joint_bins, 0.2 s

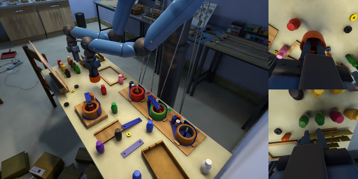R joints 43 13 88 0 -101 -46, 400 -516 93, 0 0 -100, 5 -100 0, 25. L joints -54 31 62 0 -94 84, 399 -219 104, 0 0 -100, 50 -86 0, 20. Torso joints 779. Base. Camera 698 582 694, -47 -59 -66, -78 62 0

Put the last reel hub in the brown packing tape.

128 128 129 128 128 128 66 128 127 134 128 124 128 0 128 128 128 128
